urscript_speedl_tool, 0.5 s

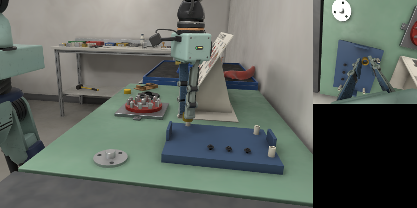R 79 197 628, 0 100 0, -32 0 95, 25. Base. Camera 1137, 1 29 96, 100 -2 0

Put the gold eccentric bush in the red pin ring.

speedl(in_tool([0.026, 0.179, -0.040, 0.00, 0.00, 0.00]), a=5)
rq_move(217)
set_base([0.000, 0.000, 0.000])
